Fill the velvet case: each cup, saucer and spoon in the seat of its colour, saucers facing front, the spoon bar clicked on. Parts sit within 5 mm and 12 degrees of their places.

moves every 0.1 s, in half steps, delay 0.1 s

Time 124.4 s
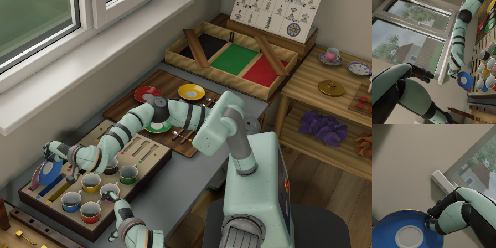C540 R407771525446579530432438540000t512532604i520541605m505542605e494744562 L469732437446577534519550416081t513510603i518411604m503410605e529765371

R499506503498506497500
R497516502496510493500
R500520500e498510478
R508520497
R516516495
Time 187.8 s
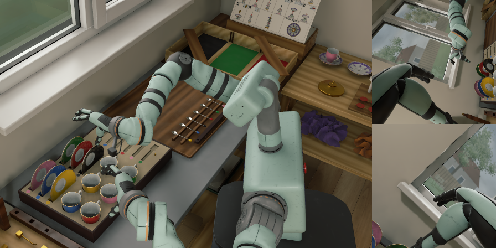C540 R441736523448580531434439544081t513489603i520589604m505589605e511702567 L470708436445576535518551416081t513510603i518411604m503410605e537737371

R499470503e503490498 L498468504499500498500e504460502
R498484504499500498500e500502500 L497482502e502472503
R498498501e494518499 L497494502
R501500502e496516500
hold
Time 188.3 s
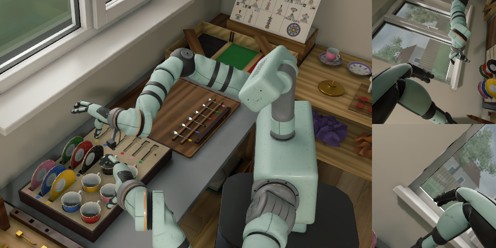C540 R441730522449580531433440544081t513489603i520589604m505589605e512700566 L469702437446577534518550416081t513510603i518411604m503410605e539728371

hold
hold
L507494503500500500500
Ri499500500m499493500
Ri496500500m499475495
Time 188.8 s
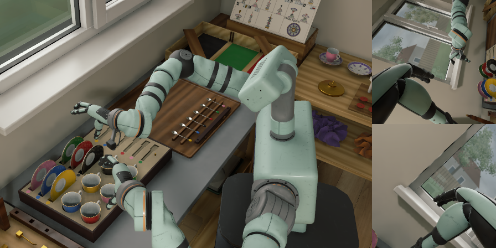C540 R440731523448580531433440544081t513489603i520589604m505589605e511701567 L469702437446577534518550416081t513510603i518411604m503410605e539728371

Ri494500500m499455478 L503496501
Ri494500500m500456461
Rm501473463
Rm501491478
Rm501498492
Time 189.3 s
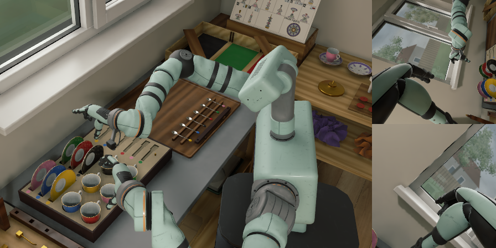C540 R440731523448580531433440544062t513489603i513589604m504539571e511701567 L469702437446577534518550416081t513510603i518411604m503410605e539728371

hold
hold
Rm500500499
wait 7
R503498505t500503501i500499500
R509508518499496498500t500509500i500494501
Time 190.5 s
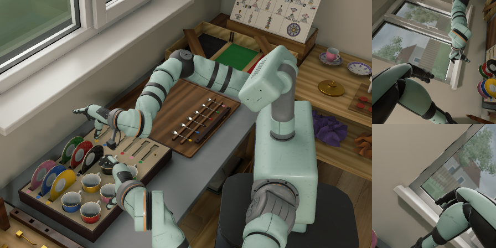C540 R440731523448580531433440544061t513489603i513588604m505537562e511701567 L469702437446577534518550416081t513510603i518411604m503410605e539728371

R516522533498492497500t500513496i500489494
R521536553497478492500t500514490i500490491
R524544565494464487500t500512487i500492488
R526544568493454481500t500510490i500493489
R526542564493448478500t501511495i501490494
